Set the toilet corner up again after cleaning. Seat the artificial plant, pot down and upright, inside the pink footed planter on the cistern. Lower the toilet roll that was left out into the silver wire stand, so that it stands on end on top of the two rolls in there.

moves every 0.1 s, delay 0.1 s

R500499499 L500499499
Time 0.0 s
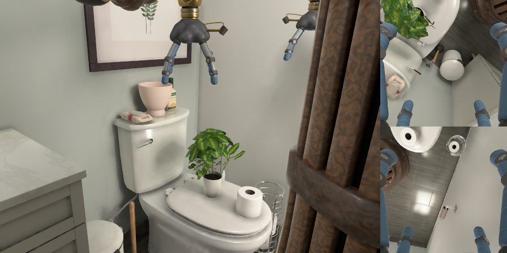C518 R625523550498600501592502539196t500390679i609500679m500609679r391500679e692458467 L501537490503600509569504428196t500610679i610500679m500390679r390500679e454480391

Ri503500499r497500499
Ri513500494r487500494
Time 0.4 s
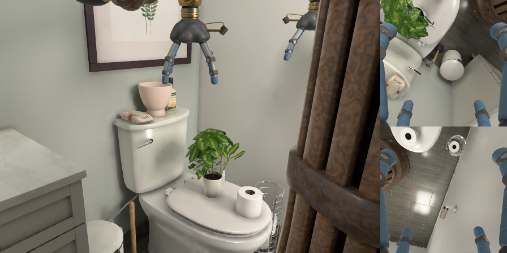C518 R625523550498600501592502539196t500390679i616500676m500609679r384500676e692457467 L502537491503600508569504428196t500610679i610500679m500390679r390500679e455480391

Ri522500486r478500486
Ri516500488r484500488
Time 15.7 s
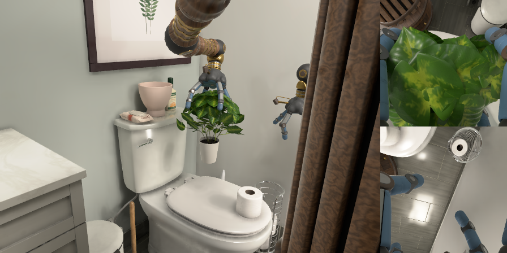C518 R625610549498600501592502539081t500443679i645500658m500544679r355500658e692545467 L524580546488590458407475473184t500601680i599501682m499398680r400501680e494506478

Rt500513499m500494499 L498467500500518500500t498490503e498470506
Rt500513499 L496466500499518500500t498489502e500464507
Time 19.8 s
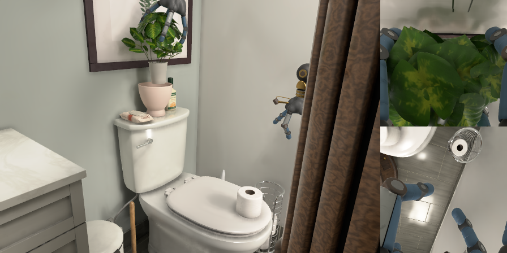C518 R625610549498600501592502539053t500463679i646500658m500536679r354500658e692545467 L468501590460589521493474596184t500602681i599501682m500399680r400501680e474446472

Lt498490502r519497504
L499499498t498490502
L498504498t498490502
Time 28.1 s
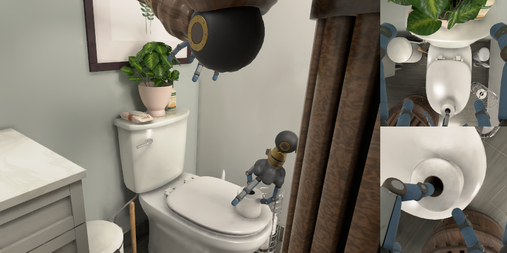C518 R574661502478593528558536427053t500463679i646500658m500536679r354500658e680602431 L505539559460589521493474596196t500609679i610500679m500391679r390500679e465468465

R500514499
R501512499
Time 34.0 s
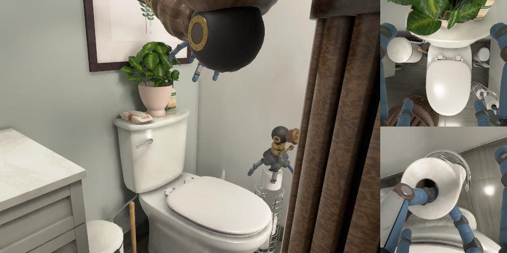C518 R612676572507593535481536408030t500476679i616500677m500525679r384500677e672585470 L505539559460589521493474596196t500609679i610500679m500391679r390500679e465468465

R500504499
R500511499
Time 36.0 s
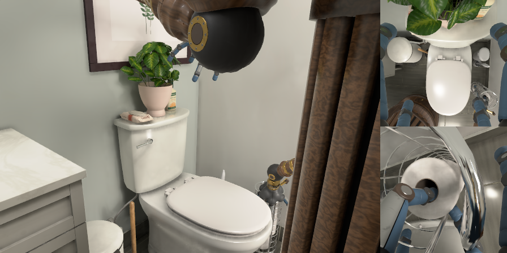C518 R612724573507593535481536409029t500476679i616500677m500525679r384500677e639589476 L505539559460589521493474596196t500609679i610500679m500391679r390500679e465468465

hold
hold
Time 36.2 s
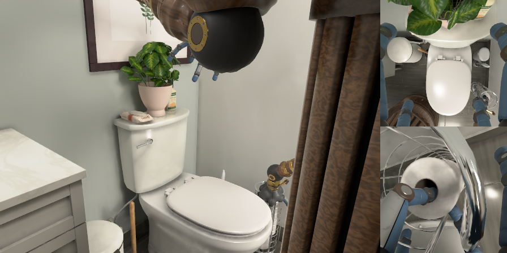C518 R612725572507593535481536409029t500476679i616500677m500524679r384500677e639589476 L505539559460589521493474596196t500609679i610500679m500391679r390500679e465468465

Rt500504498m500494497
Rt500501500m500499500
Rt500499500m500501500
Rt500499500m500502500
Rt500498499m500503500
Rt500498499m500503500
R500498499t500492499i511500494m500509500r489500494
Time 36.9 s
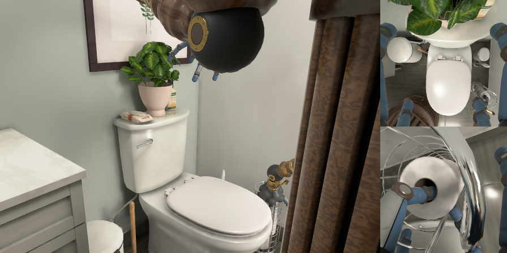C518 R612725572507593535481536409034t500473679i616500677m500527679r384500677e639589476 L505539559460589521493474596196t500609679i610500679m500391679r390500679e465468465

Rt500492500i517500491r483500491
Rt500494500i521500487r479500487
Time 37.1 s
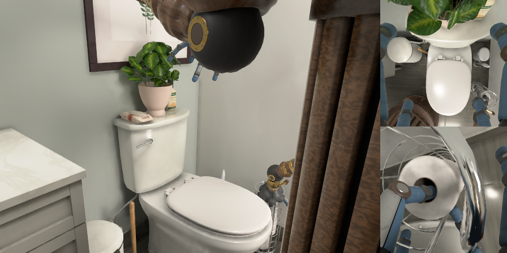C518 R612725572507593535481536409042t500469678i620500675m500530679r380500675e639589476 L505539559460589521493474596196t500609679i610500679m500391679r390500679e465468465

Ri516500489r484500489
R500495499i514500489r486500489
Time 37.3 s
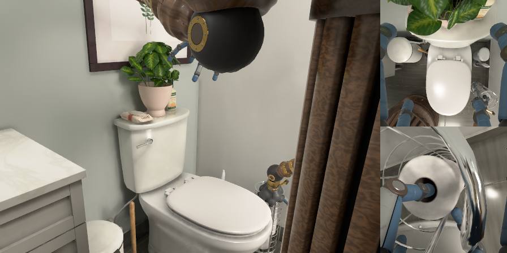C518 R612725572507593535481536409050t500465679i633500668m500534679r367500667e639589476 L505539559460589521493474596196t500609679i610500679m500391679r390500679e465468465

R500489499i510500492r490500492
R500482498
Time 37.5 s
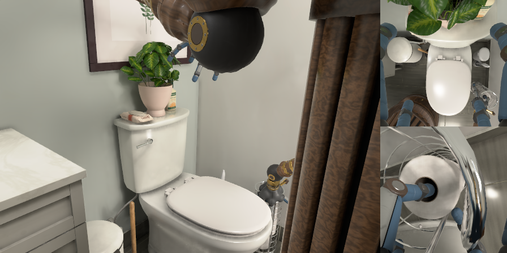C518 R612724573507593535481536409051t500465678i641500662m500535679r359500661e640589476 L505539559460589521493474596196t500609679i610500679m500391679r390500679e465468465

R500476498
R500468499
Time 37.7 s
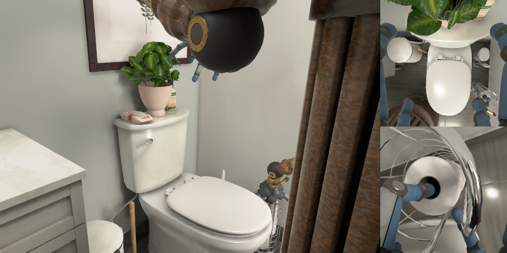C518 R612720572507593535481536409051t500465678i645500658m500535679r355500658e645589475 L505539559460589521493474596196t500609679i610500679m500391679r390500679e465468465

R501459499i501500499r499500499
R501452499
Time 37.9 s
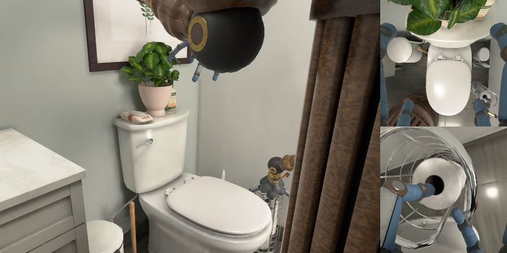C518 R612712572507593536481536409051t500465678i645500658m500535679r355500658e652589474 L505539559460589521493474596196t500609679i610500679m500391679r390500679e465468465

R500448499e530490502
R499448499
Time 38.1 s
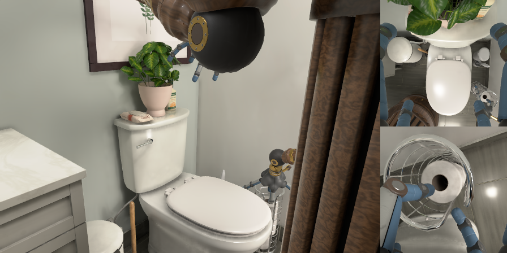C518 R612701572507593536481537409051t500465678i646500658m500535679r354500658e660589472 L505539559460589521493474596196t500609679i610500679m500391679r390500679e465468465

R499451497
R499457493
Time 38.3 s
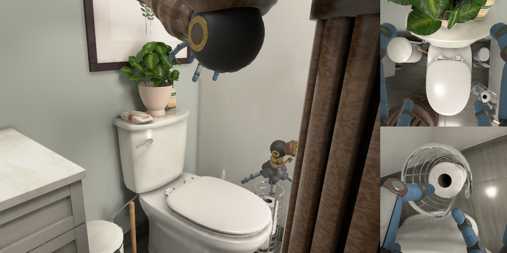C518 R612690572507593536481537409051t500465678i646500657m500535679r354500657e667586471 L505539559460589521493474596196t500609679i610500679m500391679r390500679e465468465

R499464491
R498473490
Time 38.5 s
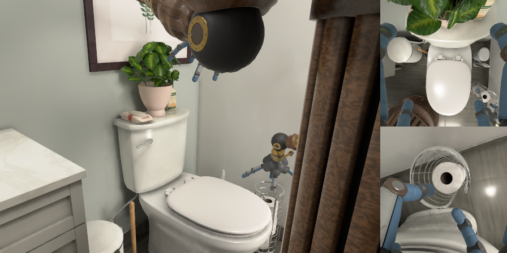C518 R612681570507593536481537409051t500465678i646500657m500535679r354500657e672585470 L505539559460589521493474596196t500609679i610500679m500391679r390500679e465468465

R498482491
R499489494
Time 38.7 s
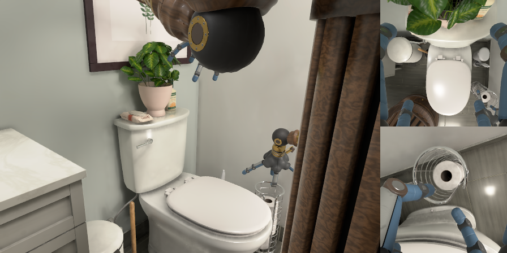C518 R612676568507593536481536409051t500465678i646500657m500535679r354500657e675584469 L505539559460589521493474596196t500609679i610500679m500391679r390500679e465468465

hold
hold
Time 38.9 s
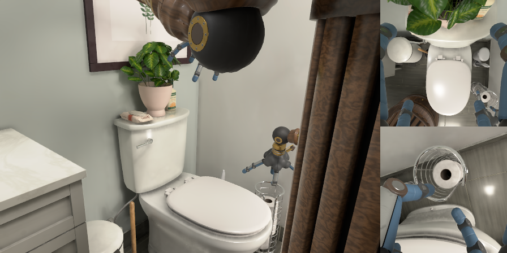C518 R611675567507593536481536409051t500465678i646500657m500535679r354500657e677584469 L505539559460589521493474596196t500609679i610500679m500391679r390500679e465468465

hold
hold
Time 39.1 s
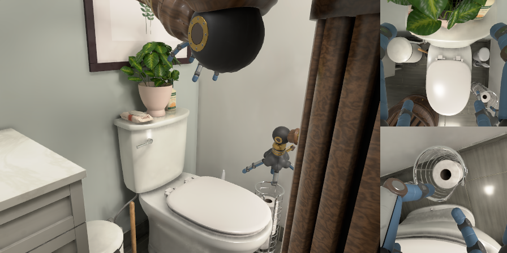C518 R611675567507593535481536409051t500465678i646500657m500535679r354500657e677584469 L505539559460589521493474596196t500609679i610500679m500391679r390500679e465468465

hold
hold
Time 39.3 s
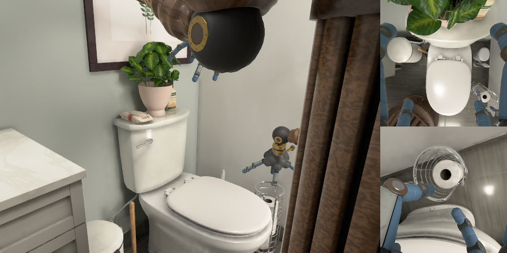C518 R611675567507593535481536409051t500465678i646500657m500535679r354500657e676584469 L505539559460589521493474596196t500609679i610500679m500391679r390500679e465468465

hold
hold
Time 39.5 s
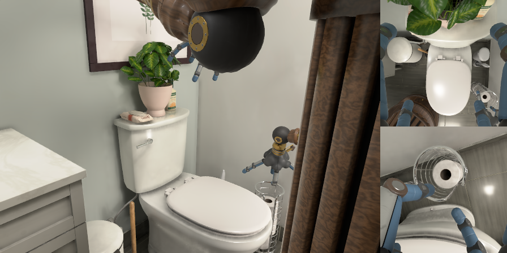C518 R611675567507593535481536409051t500465678i646500657m500535679r354500657e676584469 L505539559460589521493474596196t500609679i610500679m500391679r390500679e465468465

hold
hold
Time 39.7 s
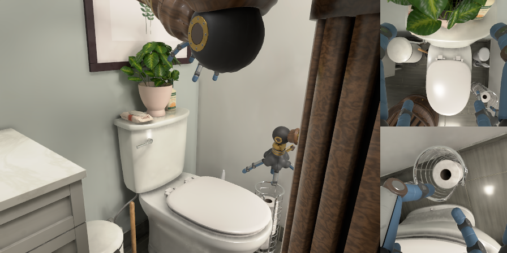C518 R611675567507593535481536409051t500465678i646500657m500535679r354500657e676584469 L505539559460589521493474596196t500609679i610500679m500391679r390500679e465468465

done
